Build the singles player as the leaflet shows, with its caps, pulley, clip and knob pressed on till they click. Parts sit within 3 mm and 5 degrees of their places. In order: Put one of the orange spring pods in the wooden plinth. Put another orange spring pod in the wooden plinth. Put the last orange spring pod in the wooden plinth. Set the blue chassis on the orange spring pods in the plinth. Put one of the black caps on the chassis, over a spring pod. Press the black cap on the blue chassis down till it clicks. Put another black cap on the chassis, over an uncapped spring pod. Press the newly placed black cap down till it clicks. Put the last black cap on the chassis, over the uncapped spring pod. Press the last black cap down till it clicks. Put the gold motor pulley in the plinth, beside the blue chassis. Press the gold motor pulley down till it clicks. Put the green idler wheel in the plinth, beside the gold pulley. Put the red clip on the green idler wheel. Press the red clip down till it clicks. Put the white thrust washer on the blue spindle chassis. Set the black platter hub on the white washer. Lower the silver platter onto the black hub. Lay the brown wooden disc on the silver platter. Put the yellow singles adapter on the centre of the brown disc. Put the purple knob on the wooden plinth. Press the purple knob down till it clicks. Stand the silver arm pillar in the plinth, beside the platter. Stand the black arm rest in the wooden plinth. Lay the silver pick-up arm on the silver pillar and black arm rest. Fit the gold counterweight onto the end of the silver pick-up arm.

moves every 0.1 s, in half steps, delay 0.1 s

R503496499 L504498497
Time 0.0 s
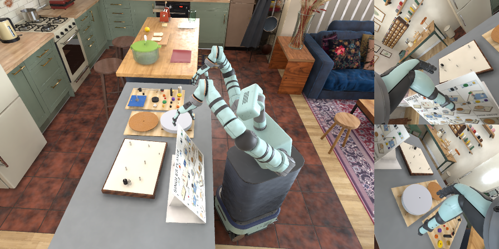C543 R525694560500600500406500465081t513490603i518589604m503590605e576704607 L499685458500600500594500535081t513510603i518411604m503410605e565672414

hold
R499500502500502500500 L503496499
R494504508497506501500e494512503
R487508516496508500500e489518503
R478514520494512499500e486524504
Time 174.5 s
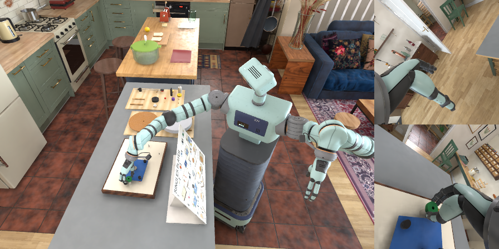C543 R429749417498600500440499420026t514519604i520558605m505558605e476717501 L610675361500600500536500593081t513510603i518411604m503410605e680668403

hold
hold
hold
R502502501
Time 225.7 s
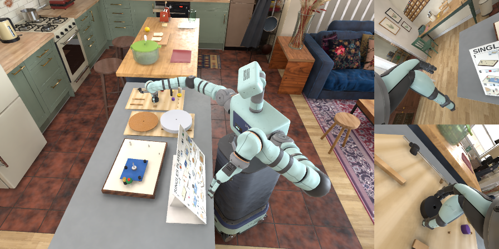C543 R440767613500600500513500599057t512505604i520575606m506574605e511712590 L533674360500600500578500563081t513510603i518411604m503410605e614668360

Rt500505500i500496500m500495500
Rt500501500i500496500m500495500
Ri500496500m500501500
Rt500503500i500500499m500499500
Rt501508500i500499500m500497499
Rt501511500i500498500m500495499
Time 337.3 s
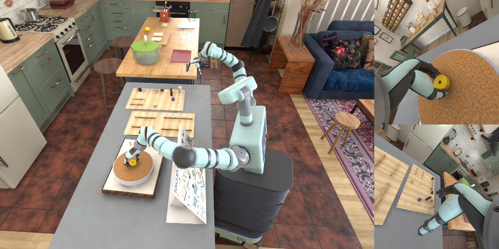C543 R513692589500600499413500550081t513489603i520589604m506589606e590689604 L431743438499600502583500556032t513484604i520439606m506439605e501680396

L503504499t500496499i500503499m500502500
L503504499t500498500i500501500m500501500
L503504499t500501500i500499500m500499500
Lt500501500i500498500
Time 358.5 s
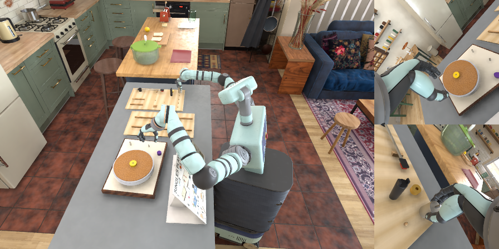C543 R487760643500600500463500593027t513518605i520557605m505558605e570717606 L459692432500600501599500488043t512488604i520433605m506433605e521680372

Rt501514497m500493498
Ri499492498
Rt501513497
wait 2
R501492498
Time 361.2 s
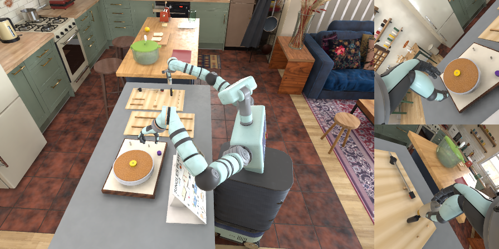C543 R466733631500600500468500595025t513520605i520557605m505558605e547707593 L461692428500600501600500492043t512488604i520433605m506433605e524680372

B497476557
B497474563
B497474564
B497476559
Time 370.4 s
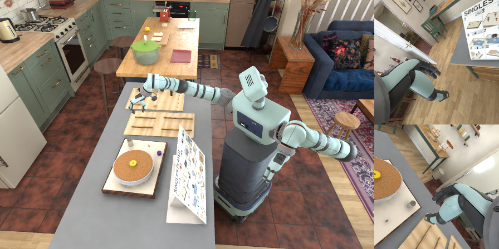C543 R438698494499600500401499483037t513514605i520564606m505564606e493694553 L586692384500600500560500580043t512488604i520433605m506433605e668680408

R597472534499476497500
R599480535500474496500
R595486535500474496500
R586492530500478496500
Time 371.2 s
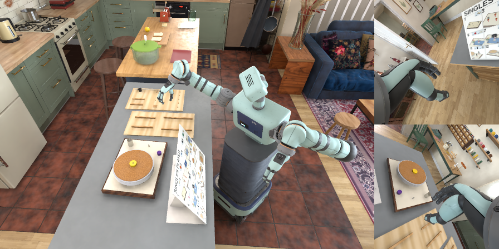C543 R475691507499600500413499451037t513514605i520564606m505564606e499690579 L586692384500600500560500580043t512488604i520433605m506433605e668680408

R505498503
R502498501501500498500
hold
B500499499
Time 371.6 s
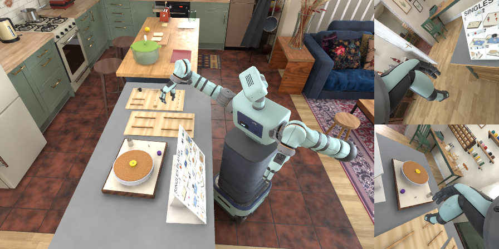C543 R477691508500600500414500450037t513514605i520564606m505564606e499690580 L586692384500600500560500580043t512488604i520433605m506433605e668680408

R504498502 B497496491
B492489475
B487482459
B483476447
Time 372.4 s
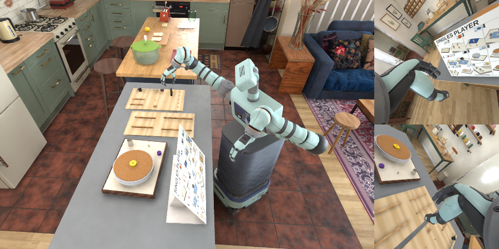C543 R475692557500600500405500469037t513514605i520564606m505564606e513690623 L555691413500600500576500565043t512488604i520433605m506433605e640680418

B487482459
B492489475
B497495488
B498493486
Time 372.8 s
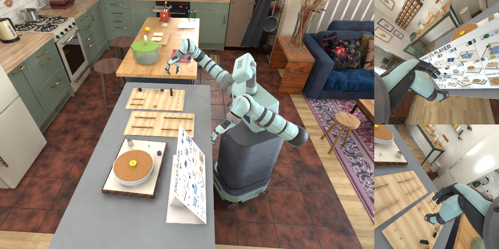C543 R479692586500600500402500482037t513514605i520564606m505564606e524690646 L540691433500600500583500555043t512488604i520433605m506433605e625680427

B496485471
B494476456
B492470444
B490467437
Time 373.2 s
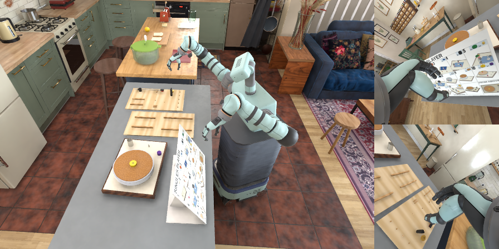C543 R481691602500600501400500490037t513514605i520564606m505564606e532690661 L529693444500600501588500548043t512488604i520433605m506433605e613680434

B490466436
B491469441
B492474450
B494481464
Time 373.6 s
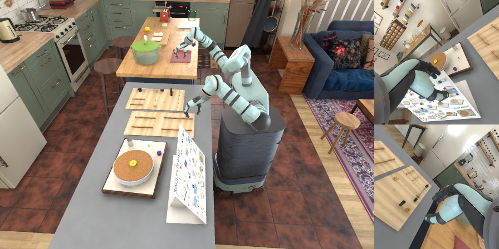C543 R492692647500600500400500509037t513514605i520564606m505564606e553690692 L509691483500600500595500531043t512488604i520433605m506433605e589680453

B497490481
B500495489
B501490482
B502482467
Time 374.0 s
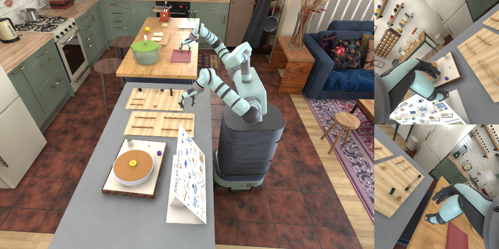C543 R499692662500600500401500517037t513514605i520564606m505564606e562690703 L503691497500600500597500523043t512488604i520433605m506433605e581680462

B502474453
R504502522 B502468442
B502466437
B502467437
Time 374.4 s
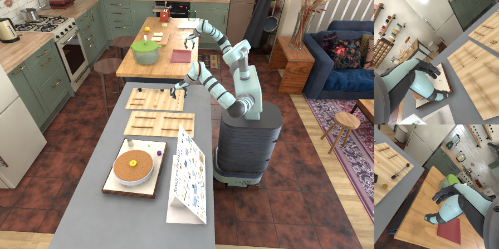C543 R507691683501600501404500528037t513514605i520564606m505564606e579690721 L492692519500600501599500512043t512488604i520433605m506433605e563679481

B502469442
B502475453
B501483468
B500492485
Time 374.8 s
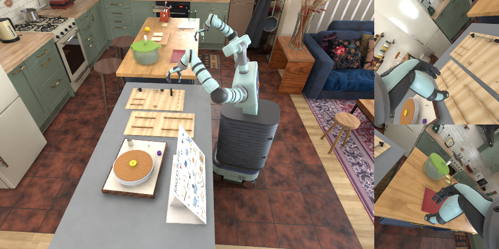C543 R528692722500600500411500546037t513514605i520564606m505564606e602690741 L482691563500600500600500492043t512488604i520433605m506433605e546680506

hold
hold
hold
hold
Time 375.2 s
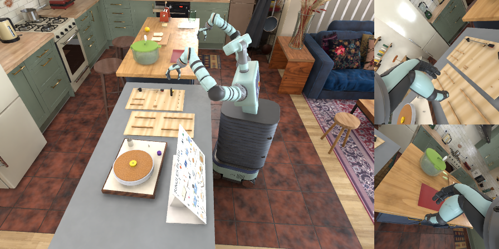C543 R532691725500600500413500548037t513514605i520564606m505564606e606690743 L481692568500600501599500490043t512488604i520433605m506433605e543680510

hold
hold
hold
hold
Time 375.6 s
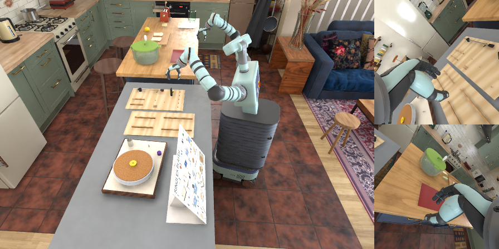C543 R532692726500600500413500549037t513514605i520564606m505564606e606690743 L481692569500600500599500490043t512488604i520433605m506433605e543680510

hold
L500498513500498500500t501498500i500502500m500502500
L497498530500494500500t501495500i500505500m500505500
L494498554500492500500i500505500m500505500
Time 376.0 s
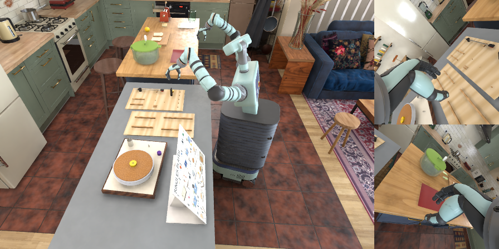C543 R532691725500600500413500548037t513514605i520564606m505564606e606690743 L481692568500600501599500490042t512488604i520433605m506433605e543679511

L491500572500488500500t500495500i500506500m500505500
L488506589500484500500t500496500m500504500
L486510597499484502500i499502500
L487518600501484503500t500499500
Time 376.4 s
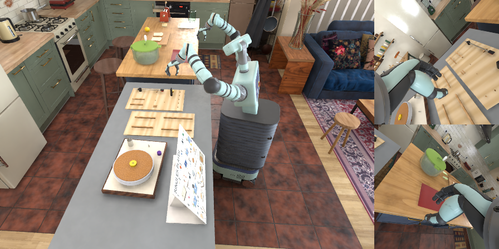C543 R532692725500600500413500549037t513514605i520564606m505564606e606690743 L478693584501600500600499500030t513482604i520440606m506440605e537673522

L487528600502482501500t500499500
L487538595502482501500
L487548588501482503500
L489560580501482503500
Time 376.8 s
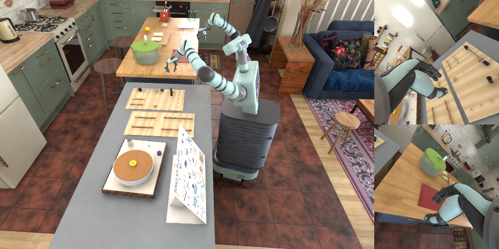C543 R532692725500600500413500548037t513514605i520564606m505564606e606690743 L475699607501600500599499513028t513481604i520441605m506441605e529667542

L491570572502482501500
L492580562502484501500
L492588548502484501500
L494592536502482501500
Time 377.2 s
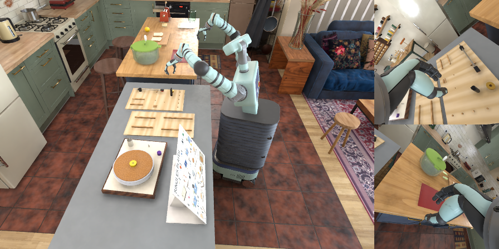C543 R532692725500600500413500548037t513514605i520564606m505564606e606690743 L472713622500600500597500525027t513481604i519441605m506441605e524669560

L497592526500484500500
L499584515502486501500e484528542
L501572507502486501500e487526532
L502558501500490500500
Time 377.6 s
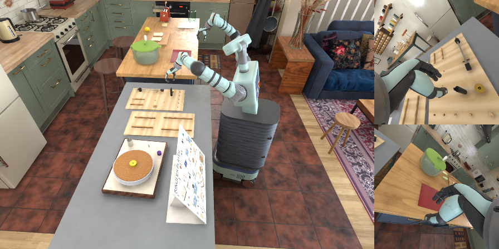C543 R532692726500600500413500548037t513514605i520564606m505564606e606690743 L470736630500600500592500539027t513481604i519441605m506441605e520675570

L501548498500492500500
L501534498
L503518499
L502508496
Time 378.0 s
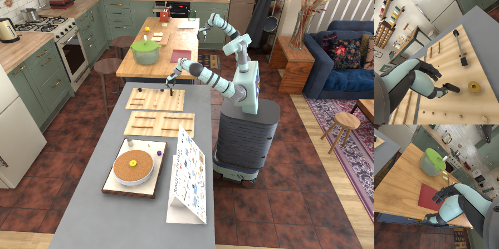C543 R532692725500600500413500548037t513514605i520564606m505564606e606690743 L470747631500600500590500545027t513481604i519441605m506441605e518680574

hold
hold
hold
hold
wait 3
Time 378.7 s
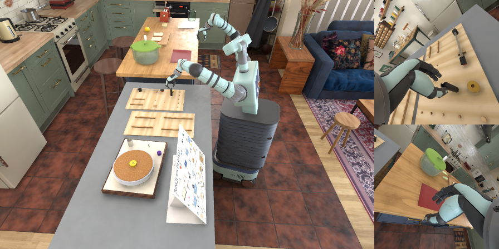C543 R532692725500600500413500548037t513514605i520564606m505564606e606690743 L470749631500600500590500544027t513481604i519441605m506441605e517680574

L502506496
L503516495499498502500
L502524496
L501528498502498501500
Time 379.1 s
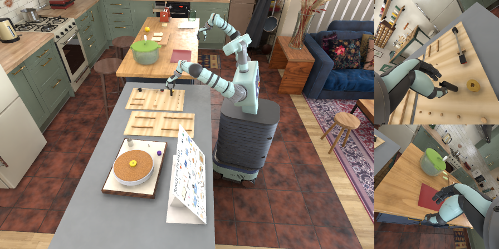C543 R532692725500600500413500548037t513514605i520564606m505564606e606690743 L471752630500600500589500545027t513481604i519441605m506441605e517681575

L501522498
L502514496t500497500i501503500m500503500
L502506496t500495500i501505500m500505500
Li500506500m500505500
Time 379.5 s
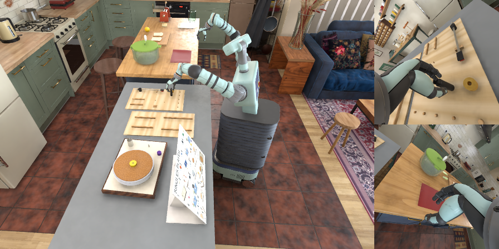C543 R532692725500600500413500548037t513514605i520564606m505564606e606690743 L470756631500600500589500546026t513480604i520441606m506442605e516684575

Lt500496500i500506500m500505500
Lt500496500i500506500m500505500
Lt500496500i500506500m500505500
Lt499500500i500502500m500506500
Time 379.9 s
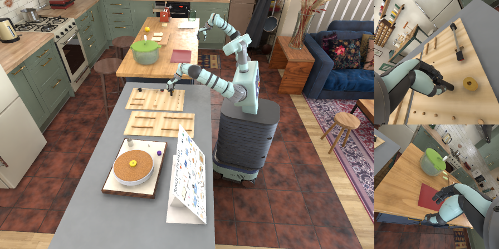C543 R532692725500600500413500548037t513514605i520564606m505564606e606690743 L470757631500600500589500546014t513475605i520449606m506449606e516684575

Lt500497499i499503499m500501499
Lt500492498i499504498m500502498
Li499503499
Lt501492498
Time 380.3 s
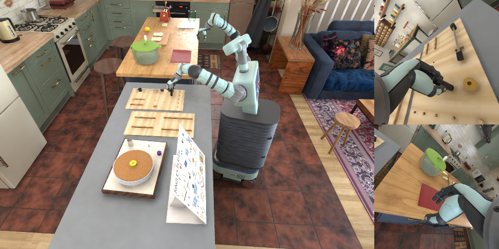C543 R532692725500600500413500548037t513514605i520564606m505564606e606690743 L470757630500600500589500546012t513475605i520451605m506450605e516684575

Lt501493498i499504499
L502494496
L502490496
L501478498
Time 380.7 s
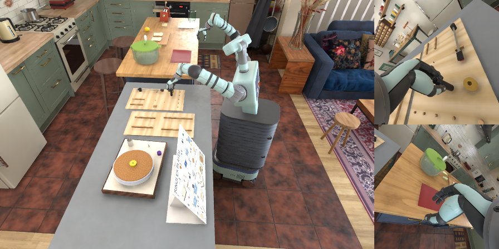C543 R532692725500600500413500548037t513514605i520564606m505564606e606690743 L470756630500600500589500546012t513474604i520450606m506450605e516684575

L502464496
L501444489
L499430477
L492440443
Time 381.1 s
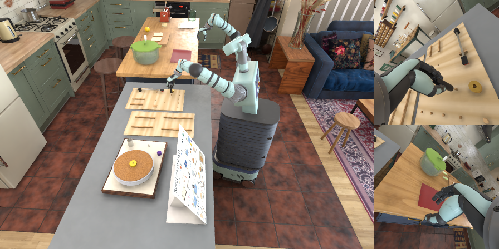C543 R532692726500600500413500548037t513514605i520564606m505564606e606690743 L470747629499600500589500546012t513474604i520450606m506450605e517680573

L487460411
L484480394500502500500
L482492390
L482496390
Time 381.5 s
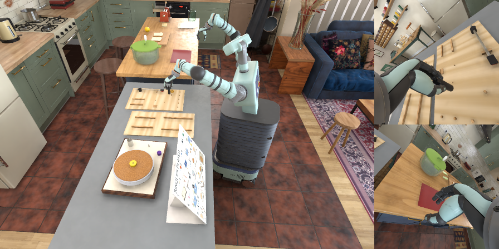C543 R532692725500600500413500548037t513514605i520564606m505564606e606690743 L467740610499600501589500545012t513474604i520450606m506450605e519676557

L484498391498500499500
L485498392
L484498391498502499500
L482498390
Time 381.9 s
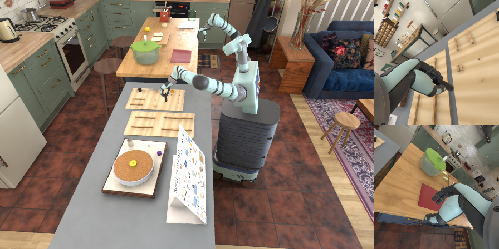C543 R532692725500600500413500548037t513514605i520564606m505564606e606690743 L463740586499600501590500544012t513474604i520450606m506450605e523679536

L484498391
L484496391
L484496391
L484496394500502500500
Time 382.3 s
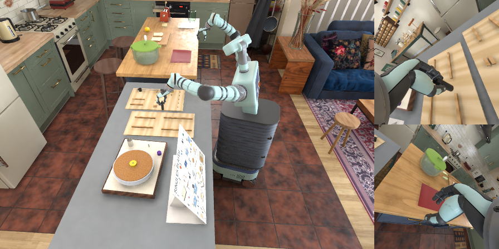C543 R532692725500600500413500548037t513514605i520564606m505564606e606690743 L459740562500600500590500544012t513474604i520450606m506450605e530685519

L484498394e534518457
L483498393
L483496393499500502500
L484496394
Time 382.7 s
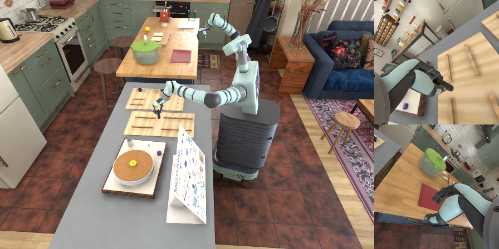C543 R532692725500600500413500548037t513514605i520564606m505564606e606690743 L454740538500600501591500543012t513474604i520450606m506450605e538690508

L484496394499502502500
L484496394
L484496394
L484496394
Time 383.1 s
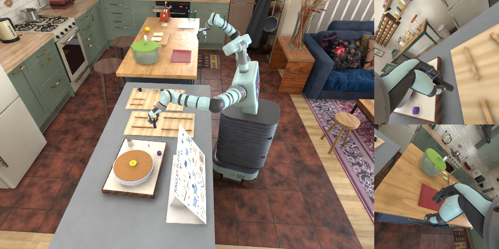C543 R532691725500600500413500548037t513514605i520564606m505564606e606690743 L450740514500600501591500542012t513474604i520450606m506450605e544694502

L484496398
L487496411499502502500
L489496424
L491496436e476498515
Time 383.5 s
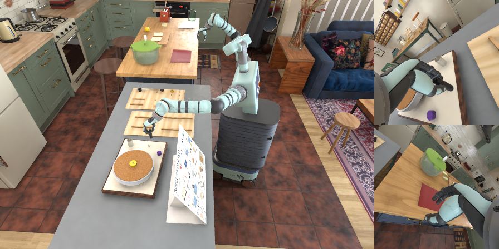C543 R532691725500600500413500548037t513514605i520564606m505564606e606690743 L447740492500600501591500541012t513474604i520450606m506450605e544696502

L493496451
L496502470
L499508488
L501506498
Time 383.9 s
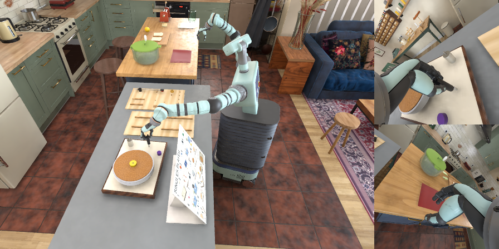C543 R532691725500600500413500548037t513514605i520564606m505564606e606690743 L445741483500600500591500541012t513474604i520450606m506450605e540696504

hold
Lt502494499
hold
L504496502
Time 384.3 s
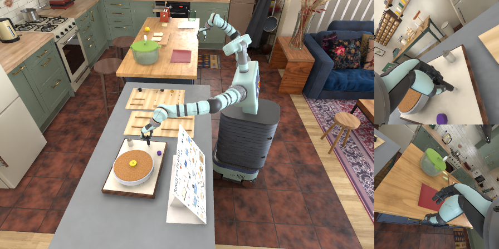C543 R532691725500600500413500548037t513514605i520564606m505564606e606690743 L445742483499600500591501541012t513475605i520450606m506450605e540697504

hold
hold
hold
L505496503
L504494505
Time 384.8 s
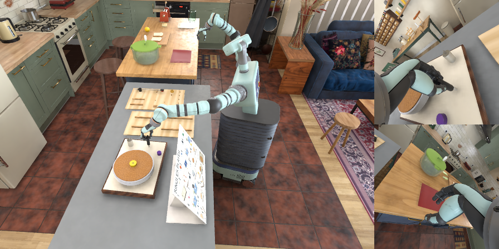C543 R532691725500600500413500548037t513514605i520564606m505564606e606690743 L445742483499600500591501541012t514475605i520450606m506450605e540697504

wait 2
L504496502
hold
L504498502503502499500
L503498499506506501500
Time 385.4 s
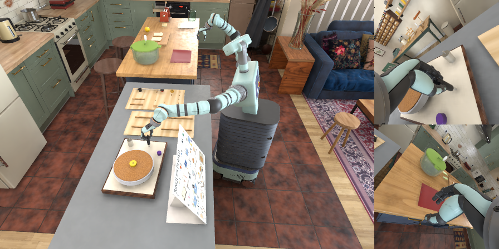C543 R532691725500600500413500548037t513514605i520564606m505564606e606690743 L445742483499600500591501541012t514475605i520450606m506450605e540696504

L503500499508506502500t500493498m499502500
L504502502
L504502502
L502504501
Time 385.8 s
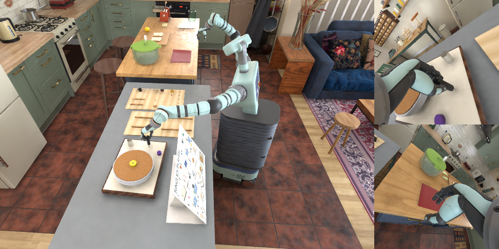C543 R532691725500600500413500548037t513514605i520564606m505564606e606690743 L445743483499600505593499538012t513474605i520450606m505450606e540697503

L502504501
L504504500
L504506500
hold
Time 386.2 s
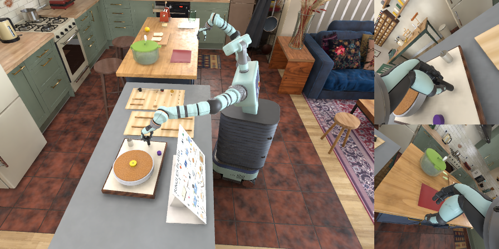C543 R532691725500600500413500548037t513514605i520564606m505564606e606690743 L445744483499600505593499538011t513474604i520450606m505450606e540697503

L502500501
hold
hold
L504502502498504499500
